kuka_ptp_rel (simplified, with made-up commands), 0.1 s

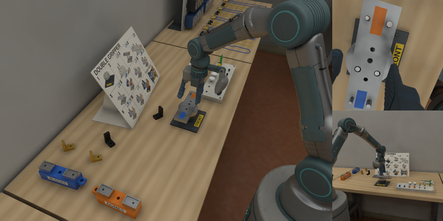R joints 18 29 101 -1 52 -119, 540 -174 977, -3 -1 -100, -98 -19 4, 63. Torso joints 174. Base. Camera 152 609 1695, 42 -61 -67, -81 -59 3

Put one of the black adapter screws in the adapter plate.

PTP_REL {A1 1.60, A2 -0.07, A3 -1.43, A4 0.77, A5 0.99, A6 4.14}
